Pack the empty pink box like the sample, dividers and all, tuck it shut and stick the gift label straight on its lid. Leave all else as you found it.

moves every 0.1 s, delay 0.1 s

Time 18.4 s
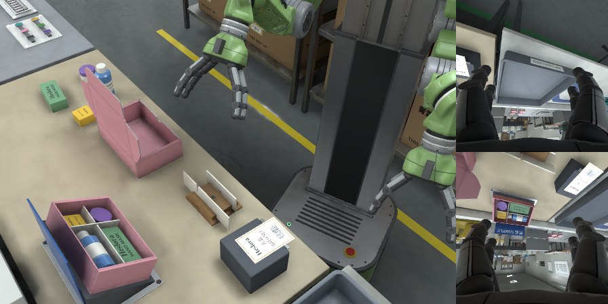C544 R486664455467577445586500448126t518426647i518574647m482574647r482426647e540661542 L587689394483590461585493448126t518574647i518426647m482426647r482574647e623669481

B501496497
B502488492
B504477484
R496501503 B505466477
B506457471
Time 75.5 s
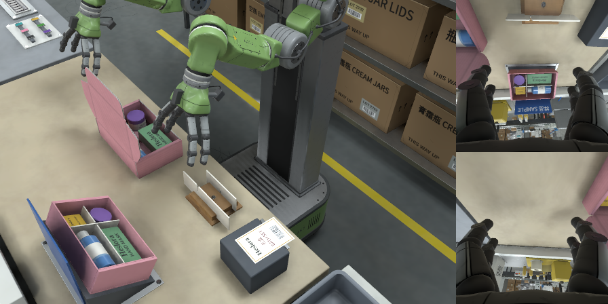C544 R384703555463591479562507422126t519430646i518571647m482571646r482429647e469676603 L468690449471591469561493421126t518574647i518426647m482426647r482574647e534669518

B456502497
B454502497
B461502497
B476501499
hold
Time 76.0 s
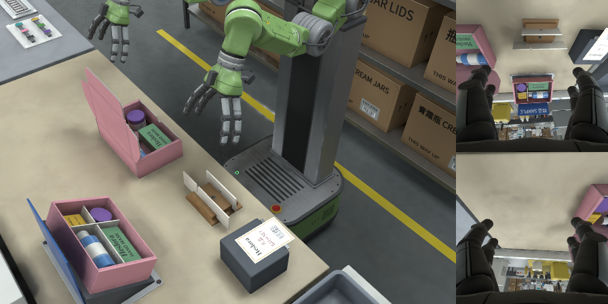C544 R405701572462590479561507421126t519430646i518571647m482571646r482429647e488676617 L488688465469590469561493421126t518574647i518426647m482426647r482574647e551669531

hold
hold
hold
hold
hold
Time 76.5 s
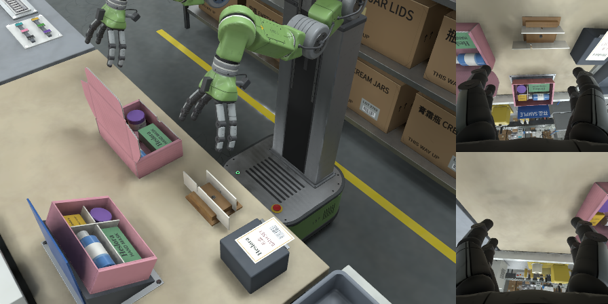C544 R401704568463591480561507421126t519430646i518571647m482571646r482429647e487676616 L484690461471591470561493421126t518574647i518426647m482426647r482574647e551669531

hold
hold
hold
hold
R501499501 L501502499503494501500t500495500i500505500m500505500r500495500
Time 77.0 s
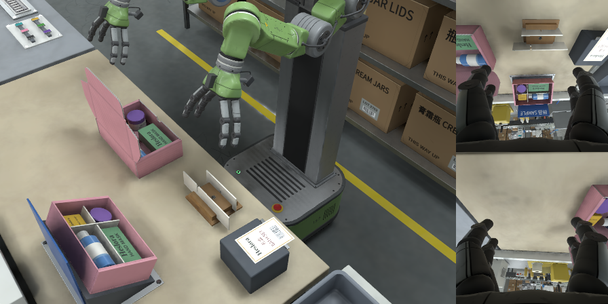C544 R402703569463591480561507421126t519430646i518571647m482571646r482429647e488676617 L485690462471591469561493421126t518574647i518426647m482426647r482574647e551669531

L502503498506487501500t500489500i500511500m500511500r500489500
L500505496508481501500t500488500i500512500m500512500r500488500
L498507493509477501500t500490500i500511500m500511500r500489500
L497510492508475500500t500494500i500511500m500511500r500489500
L497510492507475500500t500495500i500511500m500511500r500489500
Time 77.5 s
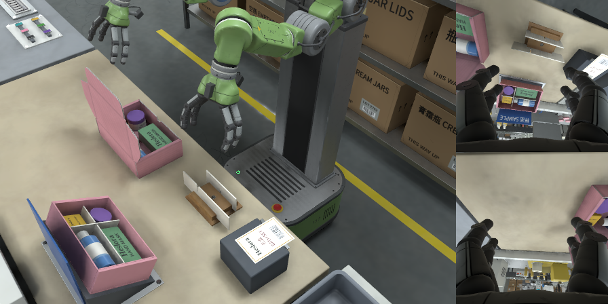C544 R403703570463591480561507421126t519430646i518571647m482571646r482429647e488676617 L485693460478594473582503443103t518560647i518441647m482441647r482559647e548665528

L496510493507475500500t500495500i500511500m500511500r500489500
L497510493507474500500t500494500i500511500m500511500r500489500
L497511493508474501500t500493500i500511500m500511500r500489500
L497513493508475501500t500492500i500511500m500511500r500489500
L497514491508475501500t500491500i500512500m500512500r500488500
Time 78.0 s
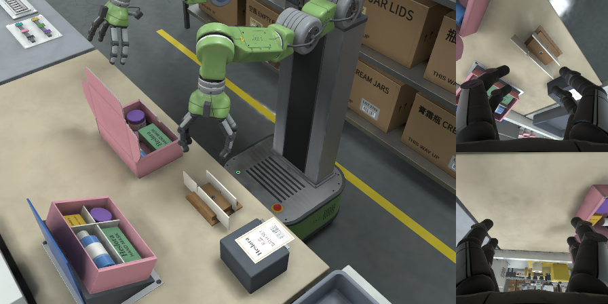C544 R402703570463591480561507421126t519430646i518571647m482571646r482429647e488676617 L483699455490597480599508489077t518550647i518457647m482457647r482543647e542660522

L497515490508475501500t500491500i500512500m500512500r500488500
L498516489508475501500t500491500i500512500m500512500r500488500
L498517489508475500500t500490500i500513500m500513500r500487500
L498518488508475499500t500488500i500506500m500506500r500494500
L499519488507476499500t500488500i500506500m500506500r500494500
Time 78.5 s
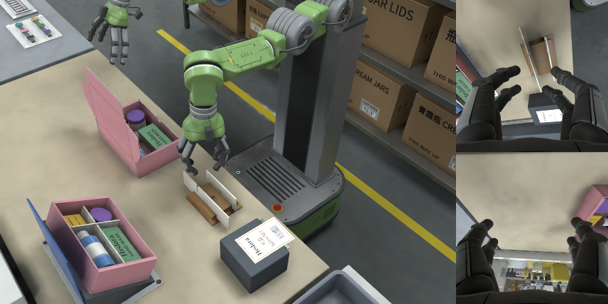C544 R402703570463591480561507421126t519430646i518571647m482571646r482429647e488676617 L481710449498600494591505541042t518534647i518476647m482476647r482524647e534653510

L500520490506479499500t500487500
Re499499499 L500519494504485499500t500494498i500512497m500512497r500488497e492503486
L500511497502492499500t500498500i500501500m500501500r500499500e495505493
L501503500t500498500
hold
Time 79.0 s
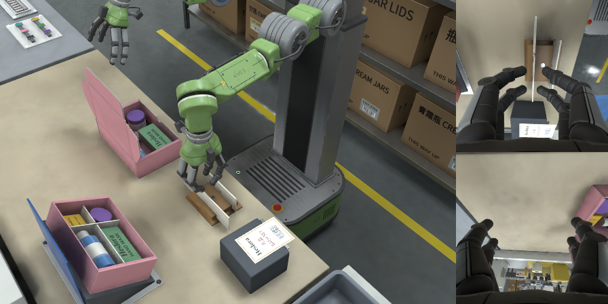C544 R402703570463591480561507421126t519430646i518571647m482571646r482429647e488676617 L480718446501600501579499561025t518523646i518482646m482482646r482518646e531653504

Li500498500m500498500r500502500
hold
hold
hold
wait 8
Re502494500 L502508501499499501500e500499500
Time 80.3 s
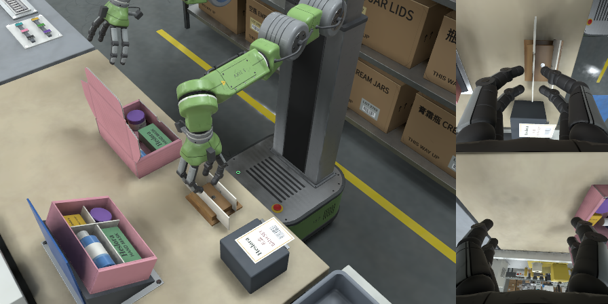C544 R402703570463591480561507421126t519430646i518571647m482571646r482429647e488676617 L481718446501600501579499561026t518521647i518479646m482479646r482521646e531653505

Re501493501 L503517501e501505501
Re500496500 L503522502e501511500
L503523502t500497500i500503500m500503500r500498500
L501519500t500498499i500502499m500502499
L501516500t500494499i500508498m500508498r500492498
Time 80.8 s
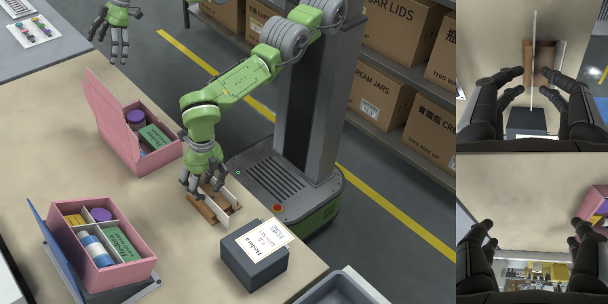C544 R402703570463591480561507421126t519430646i518571647m482571646r482429647e489674617 L481727446500600500579500562025t518520647i518480646m482480646r482521646e531657505

L501508501t500497500i500503500m500503500r500496500
Lt500498499i500504499m500504499r500496498
Lt500500501i500499501m500499501r500501501
L500499501t500498500i500502500m500502500r500498500
Lt500494499i500507498m500507498r500493498
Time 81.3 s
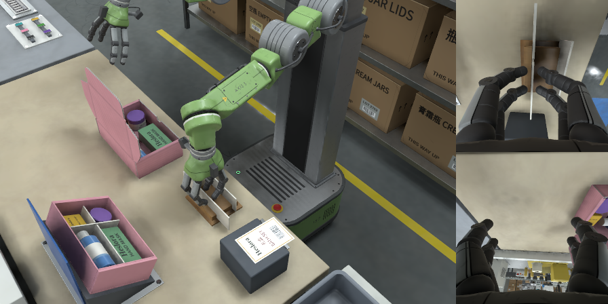C544 R402703570463591480561507421126t519430646i518571647m482571646r482429647e489674617 L482731446500600500579500562015t518516646i518485645m482485645r482515645e531659505

Lt500497501i500503501m500503501r500497501
Lt500497501i500502501m500502501r500498501
Lt500497501i500501502m500501502r500499502
Lt500495500i500504501m500504501r500496501
Lt500495500i500505500m500505500r500495500
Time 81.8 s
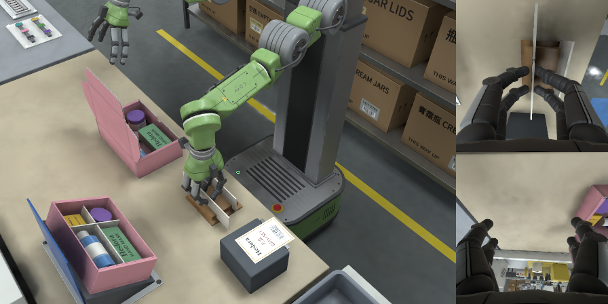C544 R402703570463591480561507421126t519430646i518571647m482571646r482429647e489674617 L481731446500600500579500562006t518511647i518488647m482488647r482511646e531658505

Lt500495500i500506500m500506500r500494500
Lt500497498i500504498m500504498r500496498
Lt500493496i500510495m500510495r500491495
Lt500489494i500516491m500516491r500485492
Lt500489494i500516492m500516492r500485492
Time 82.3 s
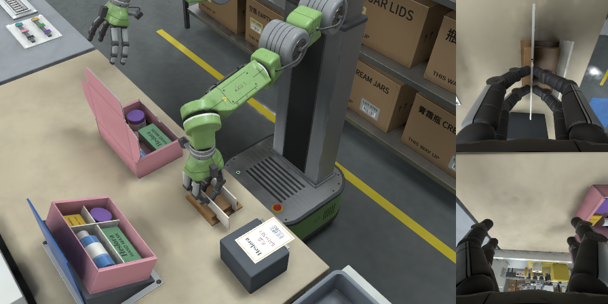C544 R402703570463591480561507421126t519430646i518571647m482571646r482429647e489674617 L481731446500600500579500562000t518507647i518492647m482492647r482507646e531658505

hold
hold
Lr500486493
hold
L502499501
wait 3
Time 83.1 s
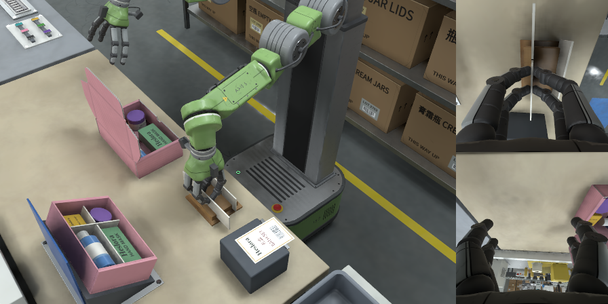C544 R402703570463591480561507421126t519430646i518571647m482571646r482429647e489674617 L482731446500600500579500562000t518507646i518493646m482493646r482507646e532659505

L501489501
L500480501
L499476503
L498476507501500500500
L491475516502500501500
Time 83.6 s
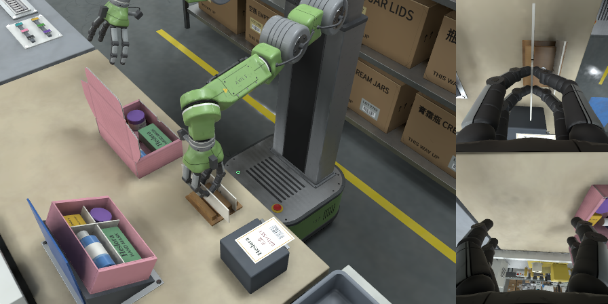C544 R402703570463591480561507421126t519430646i518571647m482571646r482429647e489674617 L481722447499600500579501562000t518507646i518493646m482493646r482507646e532655506

L482476527504500502500
L477479535505500502500
L475482539505500502500
L474485541505500502500
L473487541505500502500
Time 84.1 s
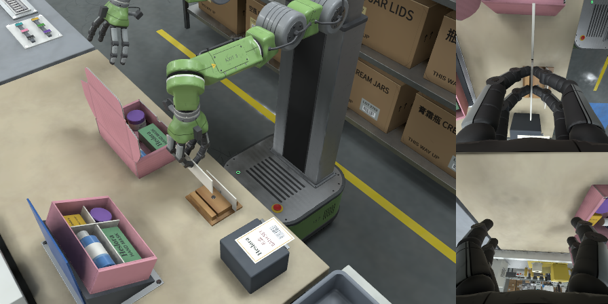C544 R402703570463591480561507421126t519430646i518571647m482571646r482429647e489674617 L468712465496600507579499562000t518507646i518493646m482493646r482507646e529649513

L471490540504500501500
L469493539
L468496539499501500500
L466497538497501499500
L465497538496500498500
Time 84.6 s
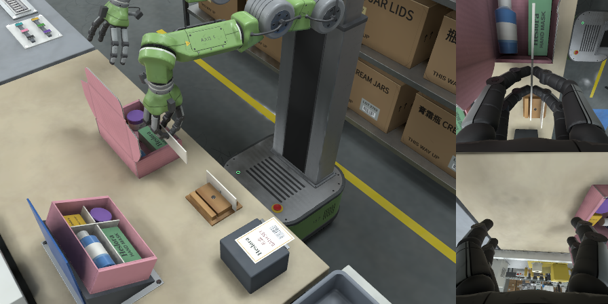C544 R402703570463591480561507421126t519430646i518571647m482571646r482429647e489674617 L451708486496600508579498561000t518507646i518493646m482493646r482507646e520646521

L465498537496500498500
L465501535496500499500
L467503532496500499500
L474508524497500500500
L482512514498500500500
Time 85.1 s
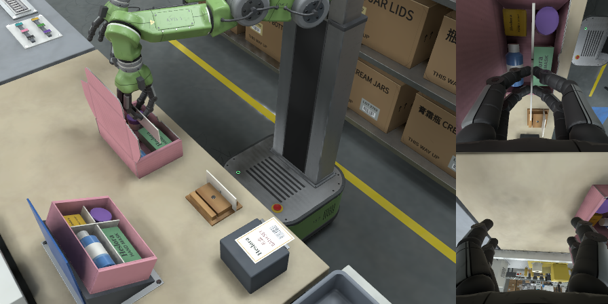C544 R402703570463591480561507421126t519430646i518571647m482571646r482429647e489674617 L434709503500600501579500561000t518506646i518493646m482493646r482507646e508642527

L492508506
hold
L502499500
hold
L502501500
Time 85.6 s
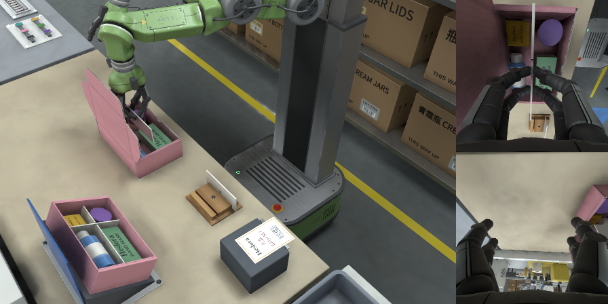C544 R402703570463591480561507421126t519430646i518571647m482571646r482429647e489674617 L430712505500600500579500561000t518506646i518493646m482493646r482507646e504642529

Re499499499 L503511498e501512498
L504522497501501501500
L504527498
L502527500
L502524500
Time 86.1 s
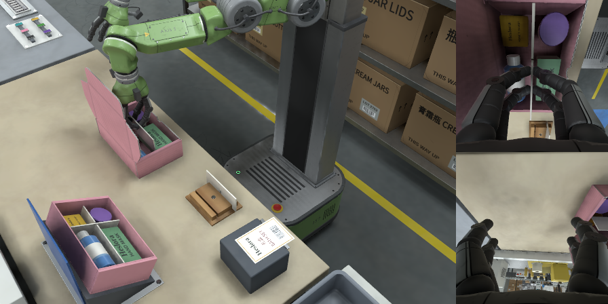C544 R402703570463591480561507421126t519430646i518571647m482571646r482429647e489674617 L431722504499600501579500561000t518506646i518493646m482493646r482507646e505648528

L502521501
L502517500
L501512500
L501506500
hold
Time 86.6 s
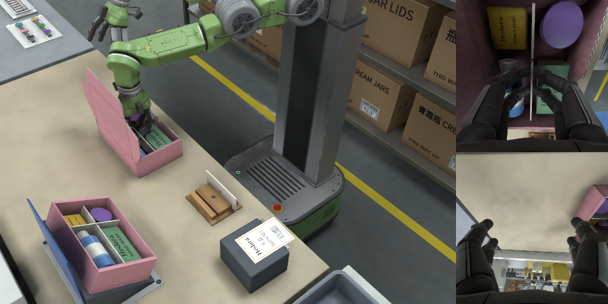C544 R402703570463591480561507421126t519430646i518571647m482571646r482429647e489674617 L431732504499600501580500561000t518506646i518493646m482493646r482507646e503652528

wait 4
L502499500
hold
hold
Lt500492497i500512495m500511495r500490496
Lt500497499i500504499m500504499r500496499
Lt500501500i500499500m500499500r500501500
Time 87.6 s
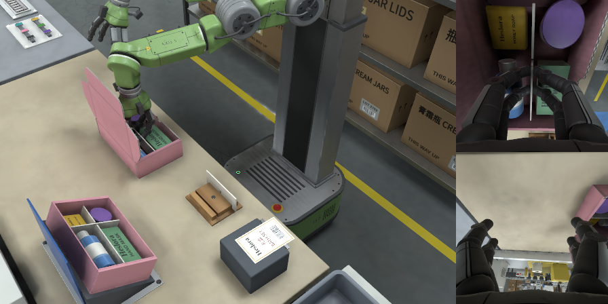C544 R402703570463591480561507421126t519430646i518571647m482571646r482429647e489674617 L431732504499600501579500561000t518507646i518493646m482493646r482507646e504652528

Li500499500m500499500
Lt500502499i500498499m500498499r500502499
Lt500502499i500498499m500498499r500502499
Lt500505500i500495500m500495500r500505500
hold
Lt500504501r500504501
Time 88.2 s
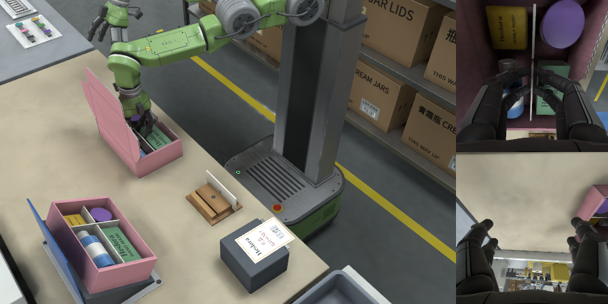C544 R402703570463591480561507421126t519430646i518571647m482571646r482429647e489674617 L431732504499600501579500561005t518510646i518489646m482489646r482510646e504652528

L502499500t500503501
Lt500503501
hold
Lt500503501
hold
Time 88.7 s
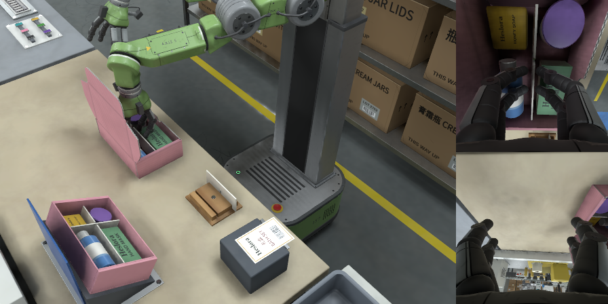C544 R402703570463591480561507421126t519430646i518571647m482571646r482429647e489674617 L431732504499600501579500561012t518514646i518486647m482486646r482514646e504652528

hold
hold
hold
hold
L502488500
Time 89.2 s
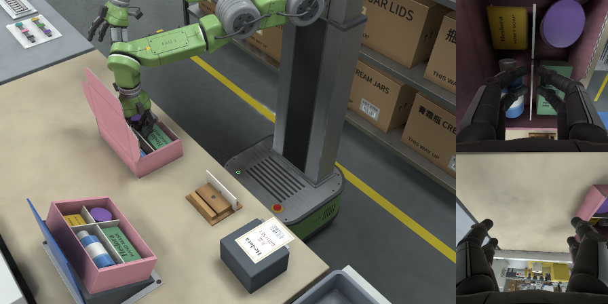C544 R402703570463591480561507421126t519430646i518571647m482571646r482429647e489674617 L431732504499600501579500561013t518514646i518486647m482486646r482514646e504652528

L503478499t500505501i500497500m500497500r500503500
L511478493499500501500t500506500i500493500m500493500r500507500
L523485487498500501500
L534486480497500502500t500502499
L540485475496500502500
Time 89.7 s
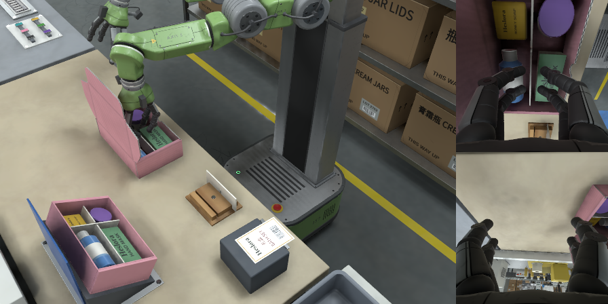C544 R402703570463591480561507421126t519430646i518571647m482571646r482429647e489674617 L437723500497600499579503561025t518521647i518480647m482480646r482520646e514653528

L543488472496499501500
L542491470497499500500
L540495467499500499500
L538497465501500498500
L538498464502500498500
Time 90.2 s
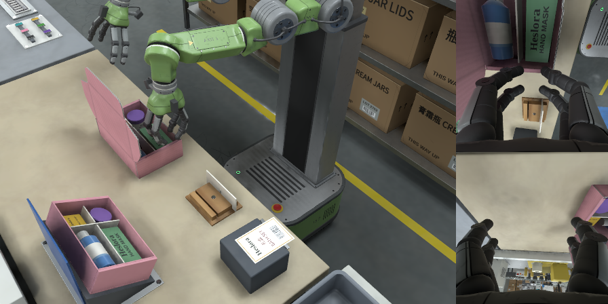C544 R402703570463591480561507421126t519430646i518571647m482571646r482429647e489674617 L457718486495600494579508561026t518521646i518479647m482479646r482521646e528657527

L538498464502500498500
L538498464
L539498465501500498500
L539498465502500498500
L537498467
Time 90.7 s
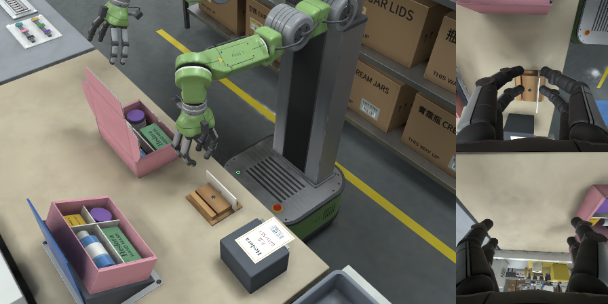C544 R402703570463591480561507421126t519430646i518571647m482571646r482429647e489674617 L478718466498600497579503561026t518521646i518479647m482479646r482521646e536657520

L531499471501500499500
L524500478
L514500488500500499500
hold
hold
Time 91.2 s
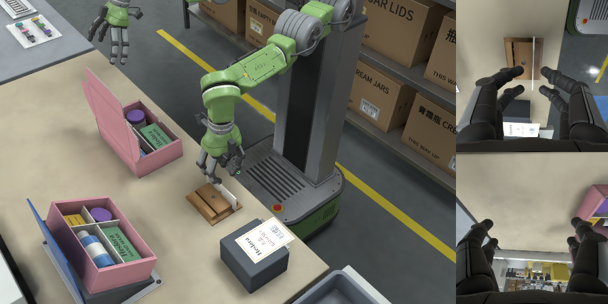C544 R402703570463591480561507421126t519430646i518571647m482571646r482429647e489674617 L492718452499600500579501561026t518521646i518479647m482479646r482521646e541656513

hold
hold
hold
L500500501
hold
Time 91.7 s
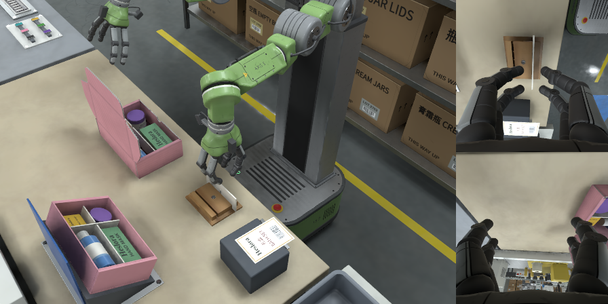C544 R402703570463591480561507421126t519430646i518571647m482571646r482429647e489674617 L492718453500600500579501561026t518521646i518479647m482479646r482521646e540656513

hold
hold
hold
hold
hold
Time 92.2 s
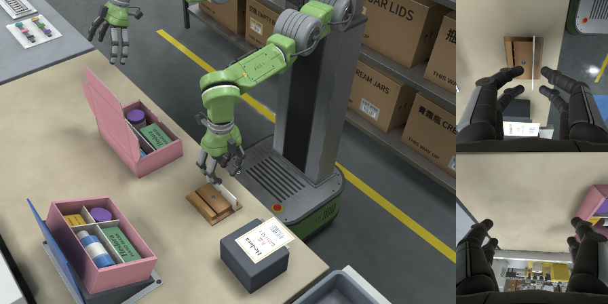C544 R402703570463591480561507421126t519430646i518571647m482571646r482429647e489674617 L492718453500600500579501561026t518521646i518479647m482479646r482521646e540656513

hold
hold
hold
hold
hold
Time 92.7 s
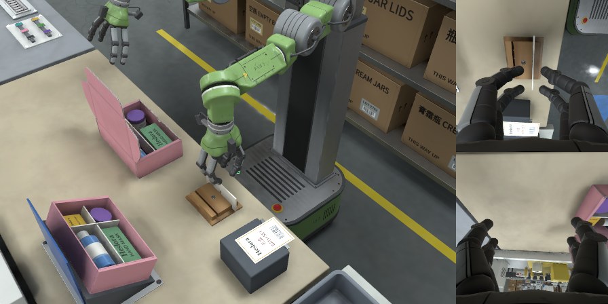C544 R402703570463591480561507421126t519430646i518571647m482571646r482429647e489674617 L492718453500600500579501561026t518521646i518479647m482479646r482521646e540656513

hold
hold
hold
L501508502500499500500
L501516502
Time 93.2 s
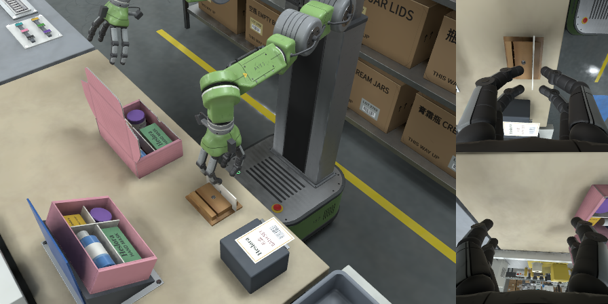C544 R402703570463591480561507421126t519430646i518571647m482571646r482429647e489674617 L492718453500600500579501561026t518521646i518479647m482479646r482521646e540656513

L501522502
L501522502500499500500t500498500i500503500m500503500r500498500
L501521502t500496500i500505500m500505500r500495500
L501516501500500500500t500496500
L501508501t500498500i500504499m500503499r500497499
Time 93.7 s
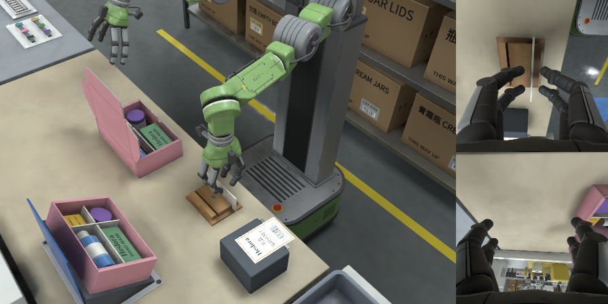C544 R402703570463591480561507421126t519430646i518571647m482571646r482429647e489674617 L492730453500600500578500562020t518518646i518482647m482482647r482518647e540661513

L501502501t500494498i500509497m500509497r500491497
Lt500499500i500502500m500502500r500498500
Lt500497499i500505499m500505499r500495499
Lt500498502i500501502m500500502r500500502
Lt500497501i500503501m500502501r500498501
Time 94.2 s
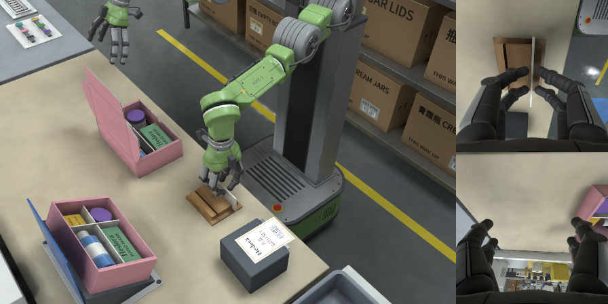C544 R402703570463591480561507421126t519430646i518571647m482571646r482429647e489674617 L492731453500600500578500562011t518515646i518488646m482487645r482513645e540661513

Lt500497501i500503501m500502501r500498501
Lt500495500i500505500m500504500r500496500
Lt500495500i500505500m500505500r500495500
Lt500495500i500505500m500505500r500495500
Lt500500499i500500499m500502500r500495500
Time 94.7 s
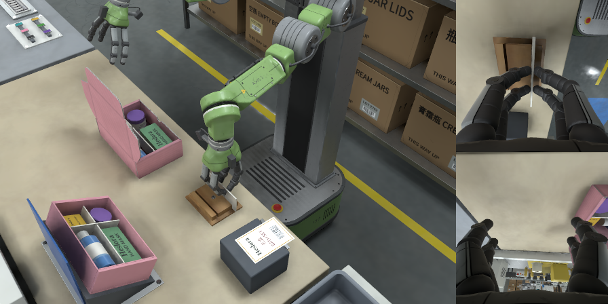C544 R402703570463591480561507421126t519430646i518571647m482571646r482429647e489674617 L492731453500600500578500562001t518509647i518492647m482491647r482509647e540661513

Lt500495497i500507496m500506497r500494497
Lt500491495i500514493m500512494r500489494
Lt500488494i500518491m500517491r500485491
Li500517492
Lt500489495
